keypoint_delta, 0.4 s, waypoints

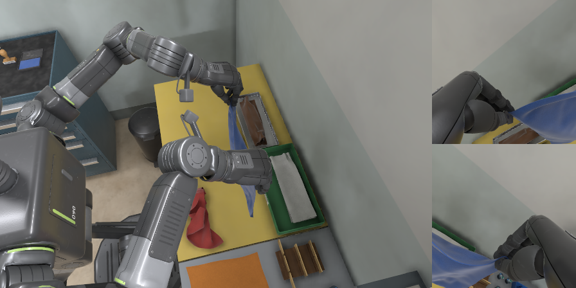R 53 589 267, 17 98 4, 96 -18 21, 0, tips 14 40 125, 22 50 126, 3 48 125, -12 47 122, -28 49 109. L 6 589 488, 17 98 3, -96 18 -22, 0, tips 14 -43 125, 22 -52 126, 4 -50 126, -13 -47 122, -28 -49 109. Base. Camera 1037, -5 86 52, 100 6 0

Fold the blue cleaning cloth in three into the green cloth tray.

R503550499493502501502500502t503517494i498490496m500496498r500501500l500501500 L503550500495501500504499502t502481493i497512495m500505497l501500500
